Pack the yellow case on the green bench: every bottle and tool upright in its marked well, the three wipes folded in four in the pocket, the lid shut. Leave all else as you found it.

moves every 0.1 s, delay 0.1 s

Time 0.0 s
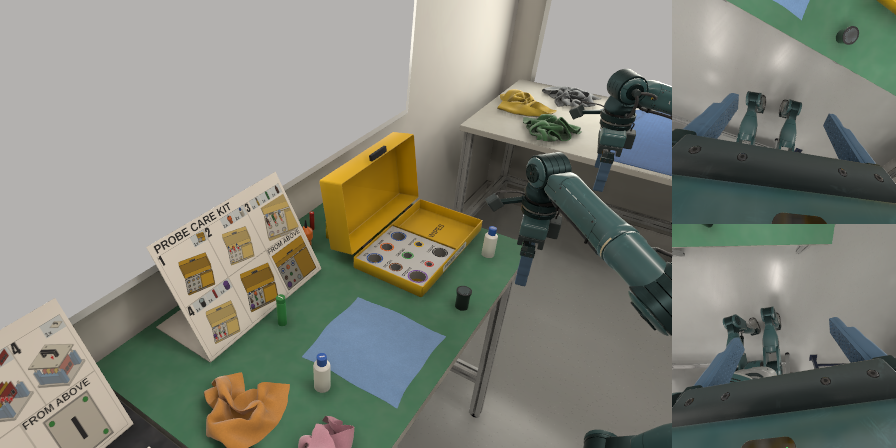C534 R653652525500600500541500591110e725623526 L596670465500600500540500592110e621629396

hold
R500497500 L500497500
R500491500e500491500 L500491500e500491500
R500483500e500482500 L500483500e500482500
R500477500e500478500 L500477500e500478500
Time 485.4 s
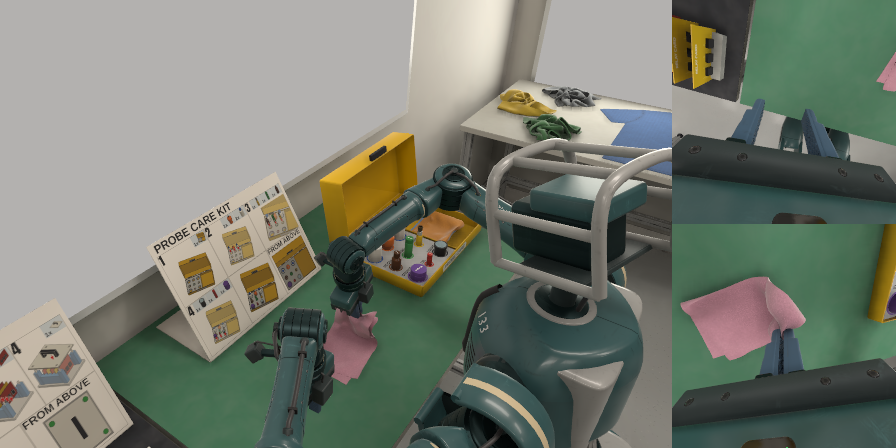C534 R512717478516595526550470581002e563649508 L488698394500600500552500585049e486650319

R492509488508500495500
R492509488508500495500
R492510487508500496500
R493511488507500497500
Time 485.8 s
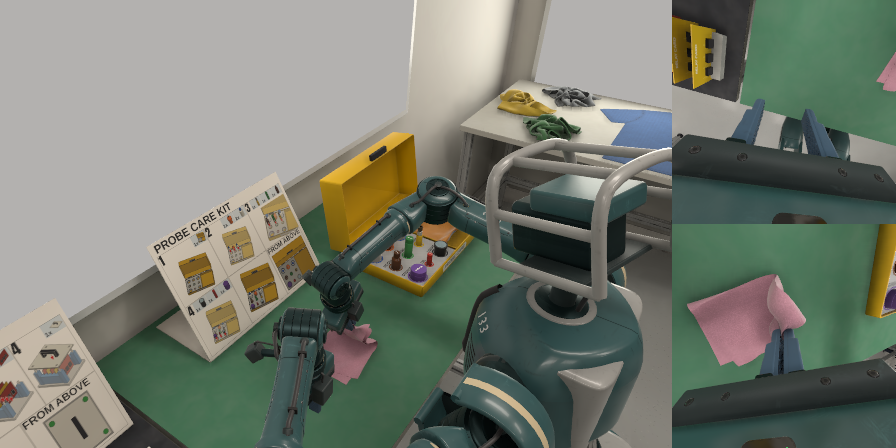C534 R509722473523590537547456577002e553652497 L488698394500600500552500585049e486650319

R493511489506500497500
R493511489506500496500e485506474
R493511490506500497500
R493511490506500497500
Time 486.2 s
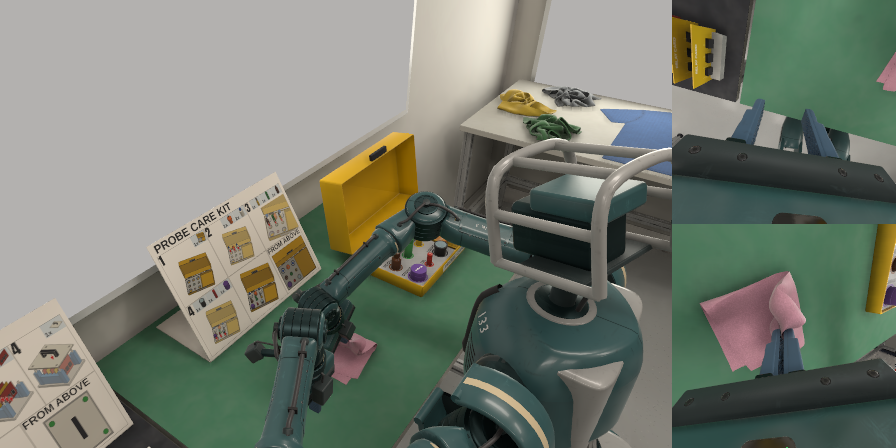C534 R506727468528585545544447572002e547655487 L488698394500600500552500585049e486651319

R495510492505500498500
R495509493503500498500
R495508493503500498500
R496508493503499499500
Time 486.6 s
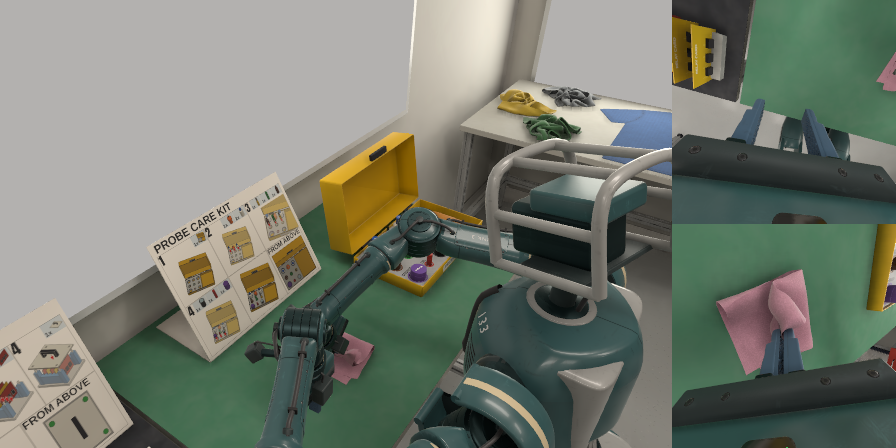C534 R504731465531581550543441569002e544660479 L488698394500600500552500585049e486650319

R497507494502499499500
R497506495502500499500
R498503497
R499502498
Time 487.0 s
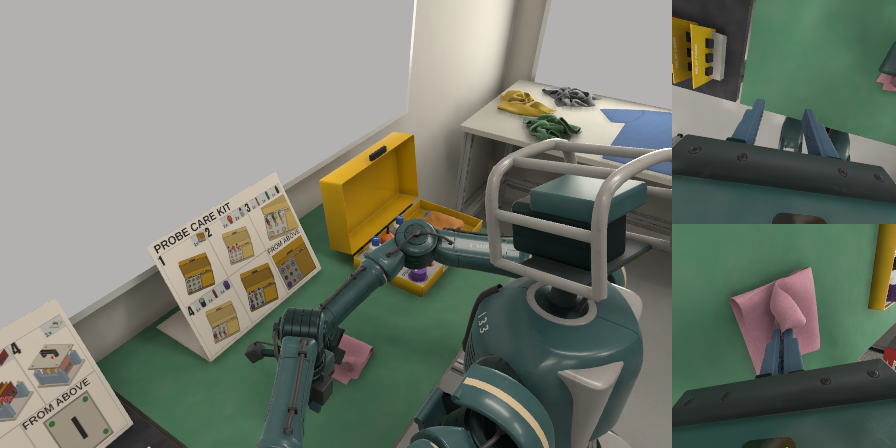C534 R502733462532579553541439567002e542663474 L488698394500600500552500585049e486651319

hold
hold
hold
R500500500499500500500
R499500499498500501510
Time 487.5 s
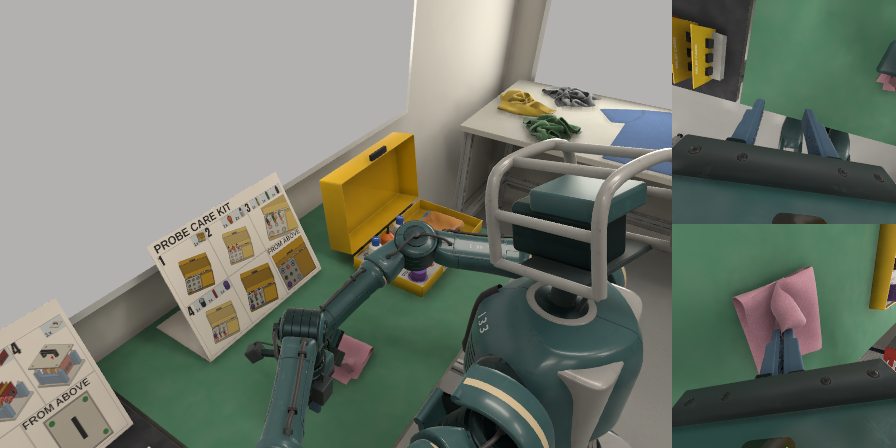C534 R502734462532579552541439568002e542663474 L488698394500600500552500585049e486651319

R499501498495500503506
R499501498492500504508
R499501498490500505500
R498501496488500507518
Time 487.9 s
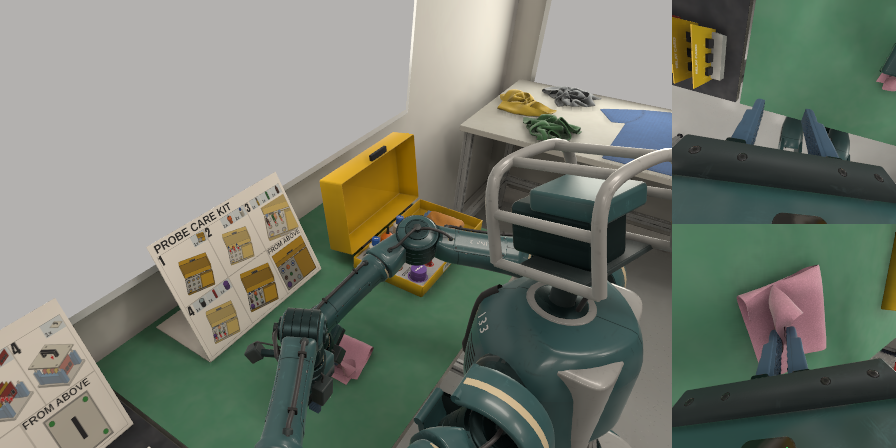C534 R502734461527586543545449574016e544662480 L488698394500600500552500585049e486651319

R498501496487500508500
R498501496486500508510
R498501495486500508500e511496523
R498501495487500508515e512498522 Le501496500
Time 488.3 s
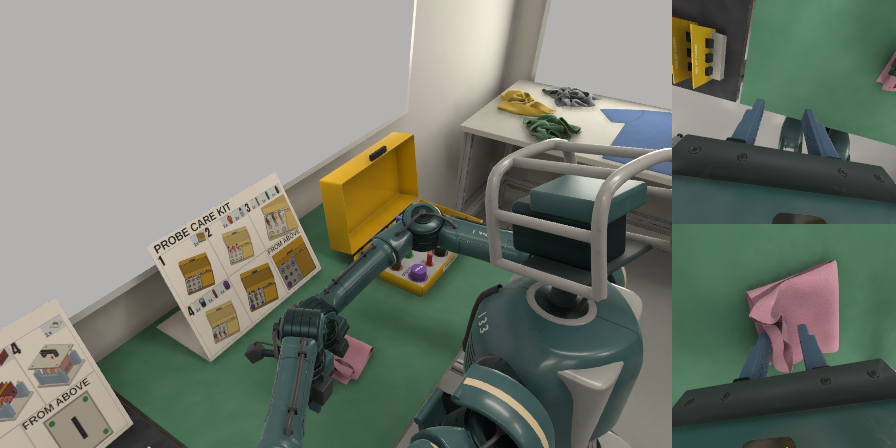C534 R501734459515596525550471582035e549660491 L488698394500600500552500585049e486651319

R497500494487499507500
R496500493487499507516
R496499493489500506500
R497499494491500505504
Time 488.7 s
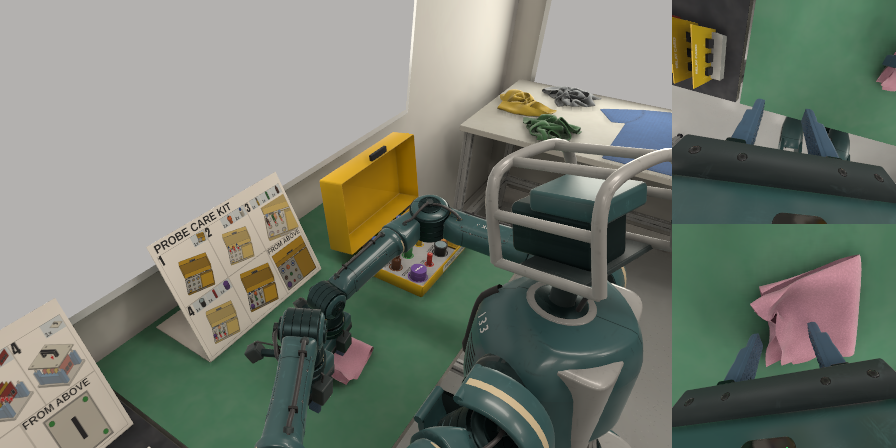C534 R499734457504600507552492585060e554662499 L488698394500600500552500585049e486650319

R498500496494500503500
R499500498496500502500
R499500498
hold
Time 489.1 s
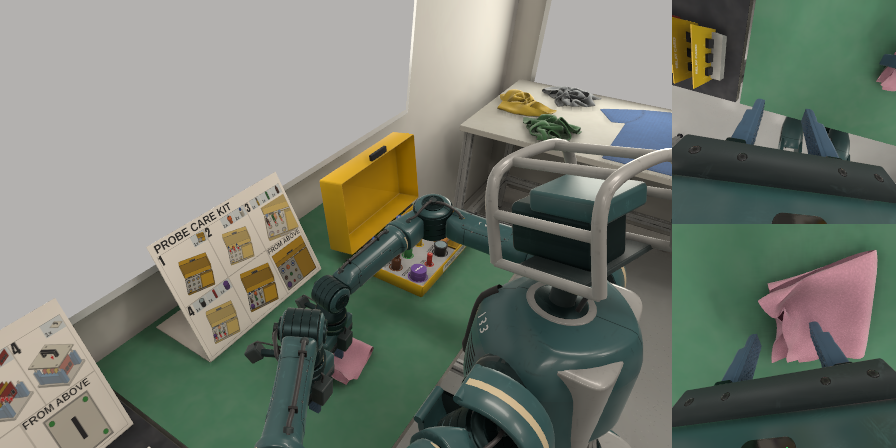C534 R498734455500600500552500585063e555663501 L488698394500600500552500585049e486650319

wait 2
R499500500
R498501500
R497502499
R495502498500500500496
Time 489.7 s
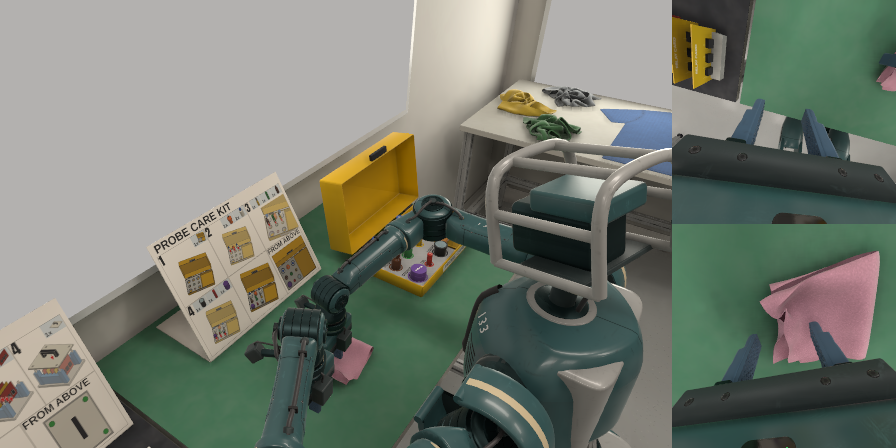C534 R498734455500600500552500585063e555664501 L488698394500600500552500585049e486650319

R493502496
R492502494500500500497
R492502494
R493502493500500500497
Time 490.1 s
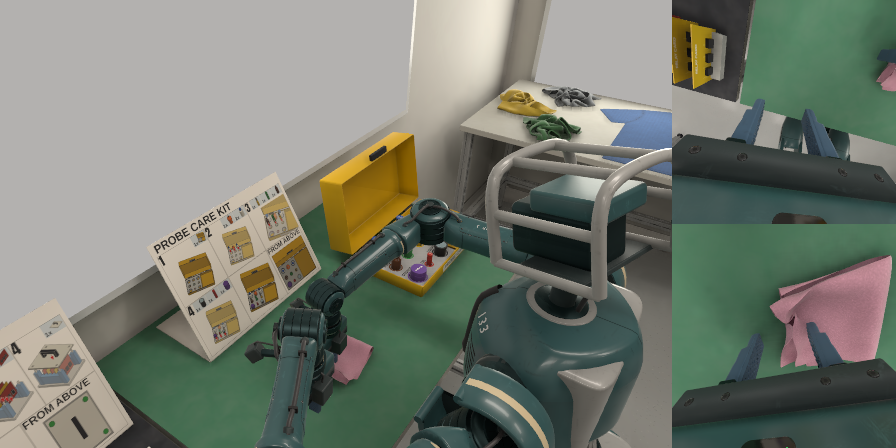C534 R494735453500600500552500585056e552665497 L488698394500600500552500585049e486650319

R493501492
R492501492500500501497
R492501492
R493499492500500500494
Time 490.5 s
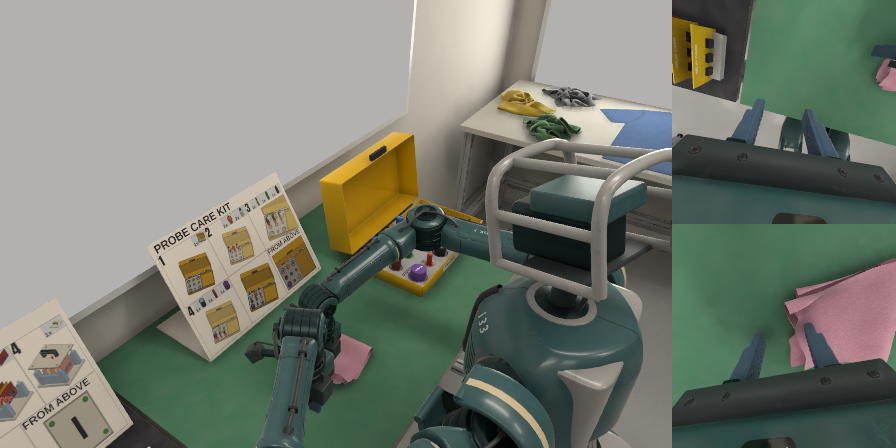C534 R491736450500600500552500585050e550666493 L488698394500600500552500585049e486650319

R496492495e495492493
R499485498500500500495e498489499
R502482503e502489504
R506484509
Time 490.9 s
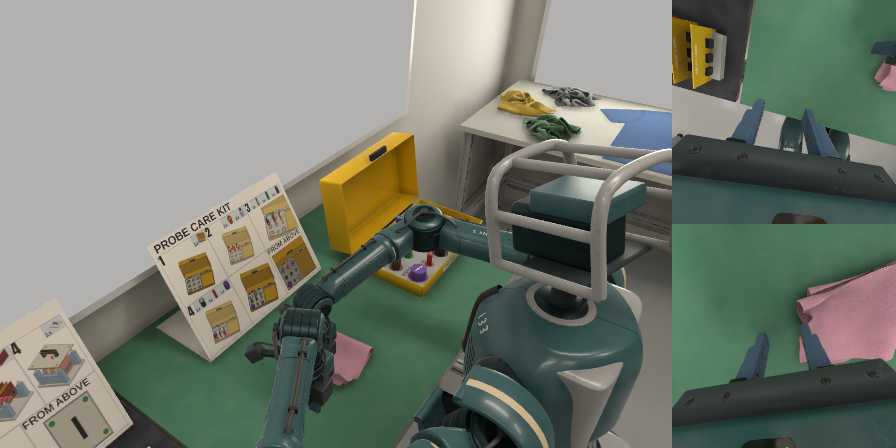C534 R490731448500600500552500585039e549662492 L488698394500600500552500585049e486649319

R511488516
R516492522
R518495524
R518497524500500500497
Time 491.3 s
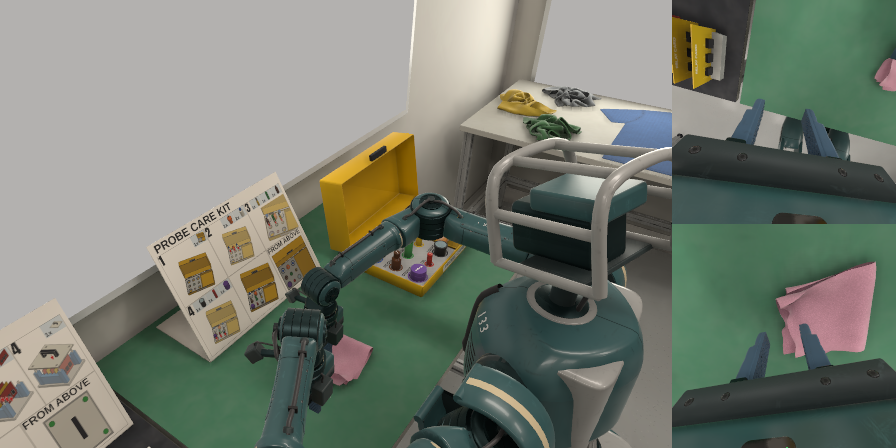C534 R495727456500600500552500585039e556660502 L488698394500600500552500585049e486649319

R518497524
R518497525500500499497
R517497524e518495518
R516497522e519493517
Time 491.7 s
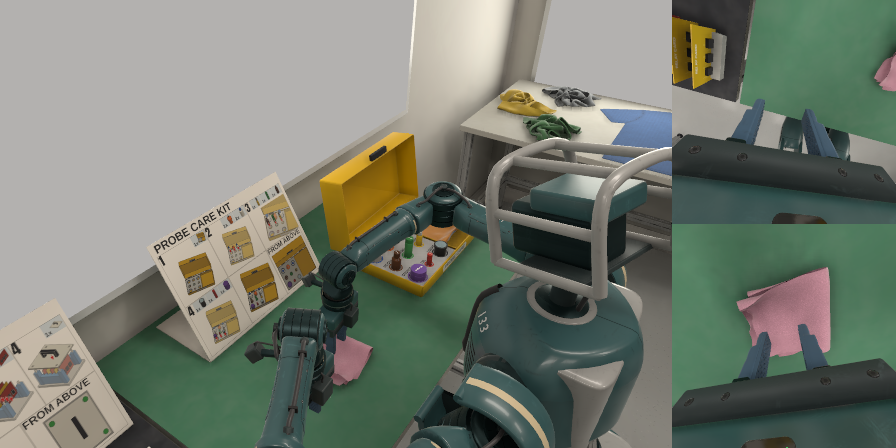C534 R503725467500600500552500585036e564658511 L488698394500600500552500585049e486649319

R514497519
R511498515
R507499510
R505499506
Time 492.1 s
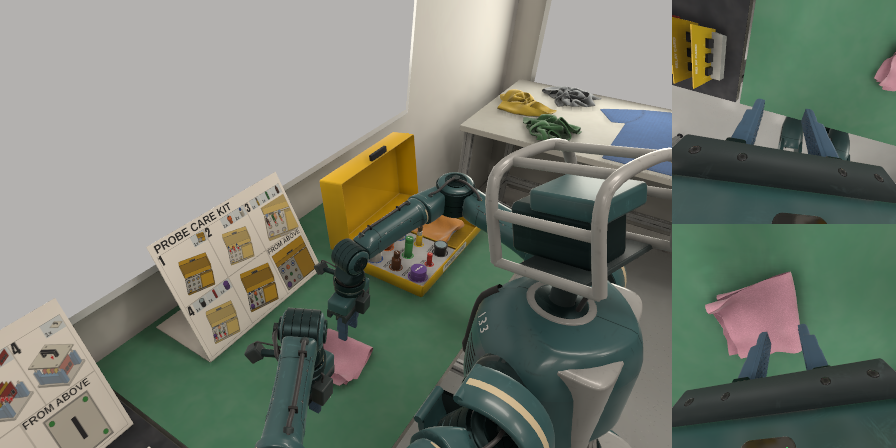C534 R509724474500600500552500585036e571657516 L488698394500600500552500585049e486649319

R502499503
hold
hold
hold
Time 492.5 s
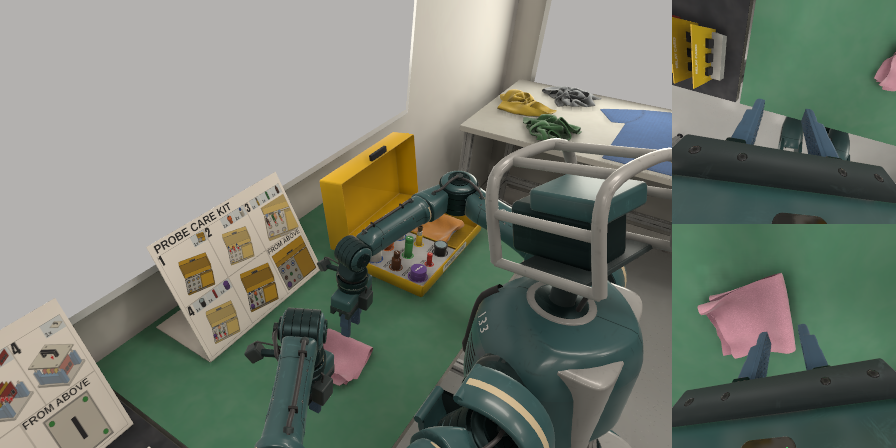C534 R510724476500600500552500585036e571657517 L488698394500600500552500585049e486649319

R500502500
R500504500
R500508501499501501500
R499512501498502501500
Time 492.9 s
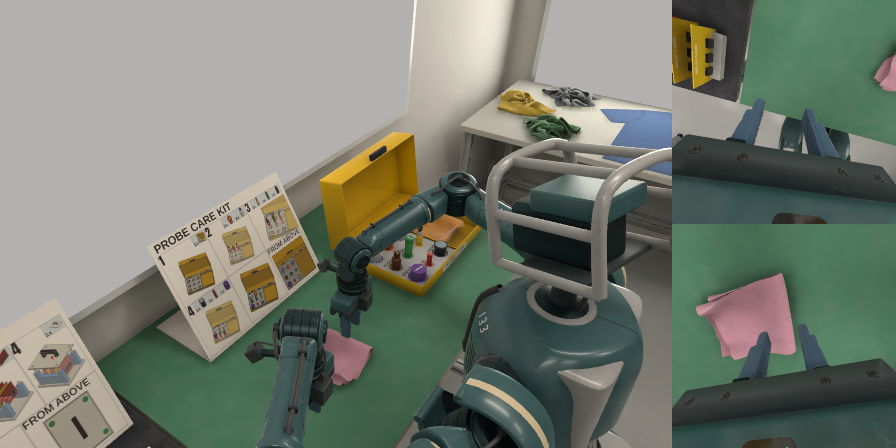C534 R510726476500600500553501585036e571658517 L488698394500600500552500585049e486649319

R499516502497502502500
R499518502497502502500
R500516501
R499513501
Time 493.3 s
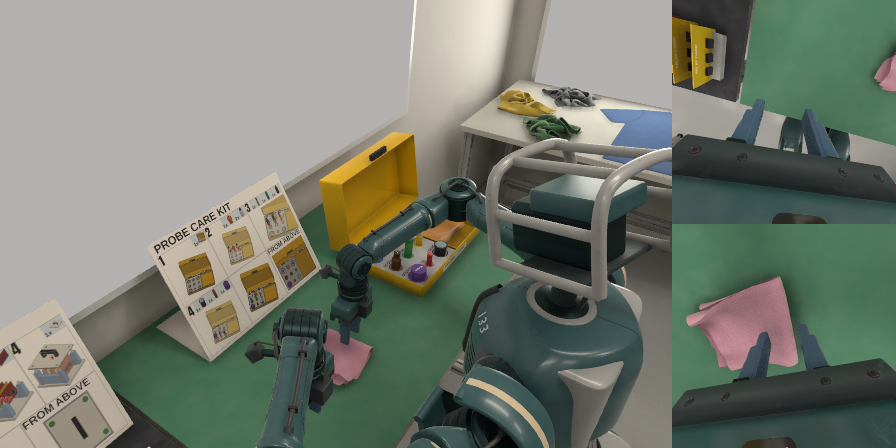C534 R509733477498600496555505583036e573663518 L488698394500600500552500585049e486649319

R499511500
R500510500
R500508500
R500506500
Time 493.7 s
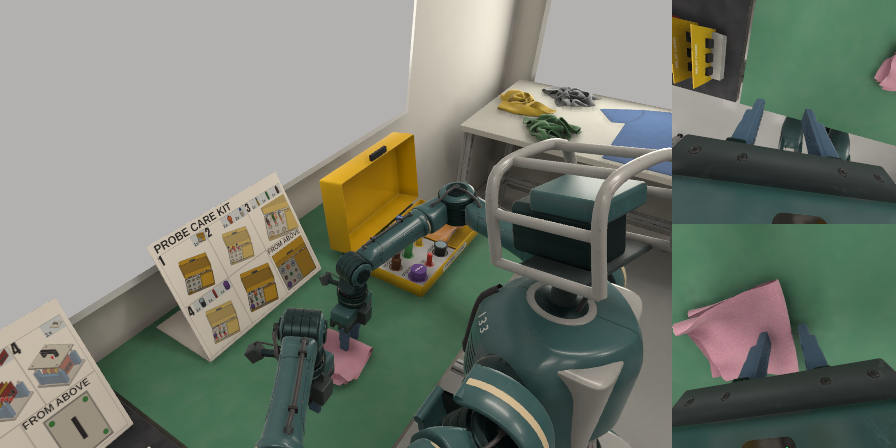C534 R509737477498600496555504583036e572665518 L488698394500600500552500585049e486649319

R500504500
R500503500500500500492
R499503499
R498502497500500500485
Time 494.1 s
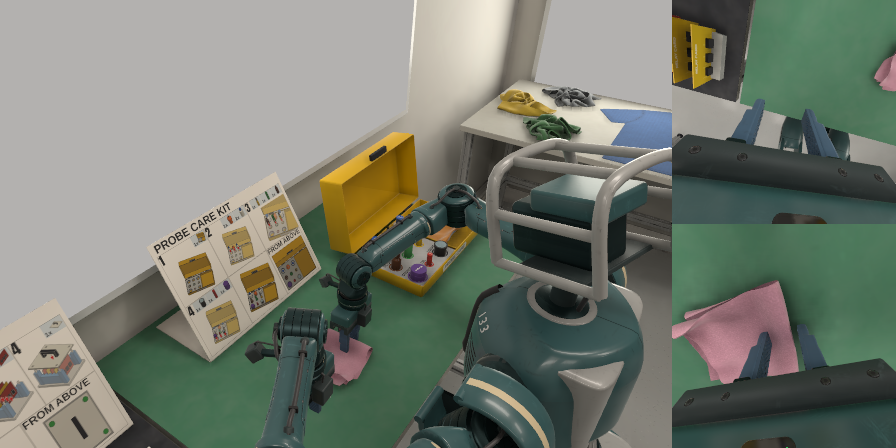C534 R509738476497600496555505583028e572666518 L489698394500600500552500585049e486649319

R498502497499500500500
R499503497499500501492
R498502497499500501500
R498502496498500501493
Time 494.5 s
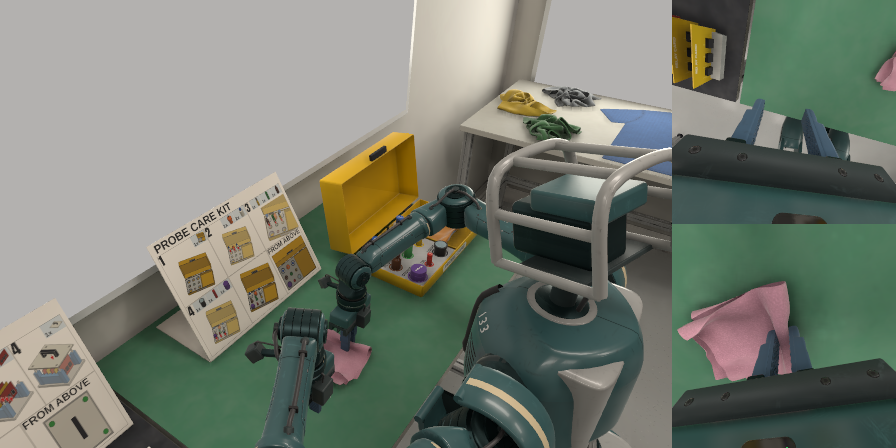C534 R508738475496600495555507583014e572666517 L489698394500600500552500585049e486649319

R498502495497500501493
R498502495496500502493
R498502496497500502494
R499502497498500501494
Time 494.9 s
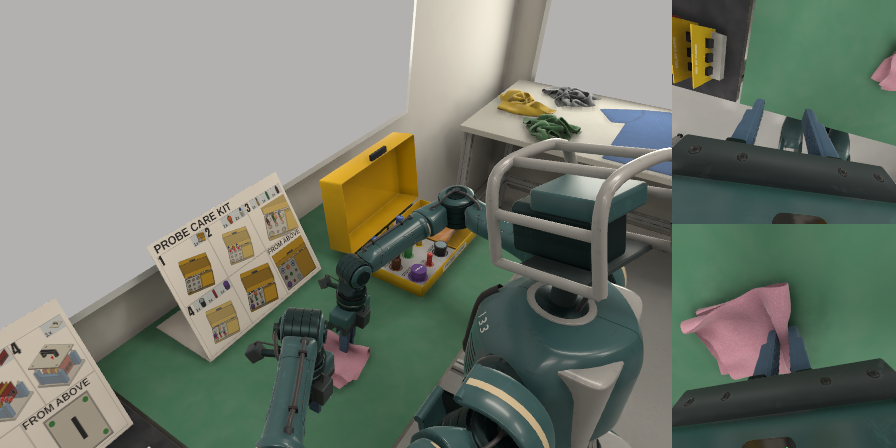C534 R507738474494599491555511583013e573667518 L489698394500600500552500585049e486649319

hold
hold
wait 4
R499501498500500500500
R499500498501500500500
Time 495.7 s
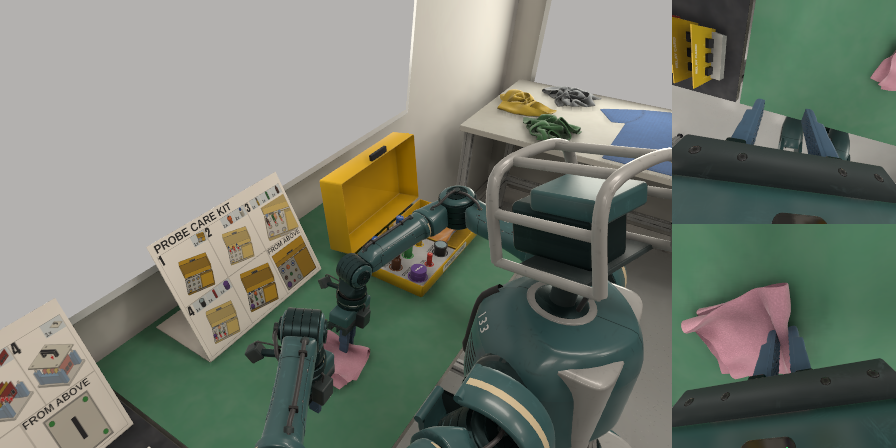C534 R507738474494599491555511583013e573667518 L489698394500600500552500585049e486649319

R500499499501500499500e497494498
R500498499501500499500
R500497500502500499500
R500496500502500499500
